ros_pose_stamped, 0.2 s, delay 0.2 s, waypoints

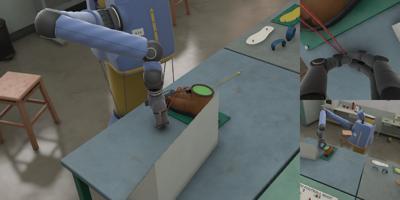R 752 -280 811, -11 8 -99, 97 -21 -13, 0, tips 0 -6 158, 15 3 160, -15 4 160. Base. Camera 1942 -880 1911, -73 35 -59, 49 87 -9
pose: {position: {x: 0.7525, y: -0.2797, z: 0.8108}, orientation: {x: -0.777, y: -0.626, z: 0.018, w: 0.067}}
gripper: {position: 0.0000}
thumb: {thumb_x: 0.0000, thumb_y: -0.0060, thumb_z: 0.1578}
index: {index_x: 0.0152, index_y: 0.0029, index_z: 0.1597}
middle: {middle_x: -0.0152, middle_y: 0.0038, middle_z: 0.1598}
base: {forward: 0.0000, left: 0.0000, turn_left: 0.000}

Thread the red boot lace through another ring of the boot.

pose: {position: {x: 0.7516, y: -0.2770, z: 0.8106}, orientation: {x: -0.775, y: -0.628, z: 0.017, w: 0.069}}
gripper: {position: 0.0005}
thumb: {thumb_x: 0.0000, thumb_y: -0.0003, thumb_z: 0.1541}
index: {index_x: 0.0152, index_y: -0.0016, index_z: 0.1569}
middle: {middle_x: -0.0152, middle_y: -0.0011, middle_z: 0.1570}
base: {forward: 0.0000, left: -0.0001, turn_left: 0.000}
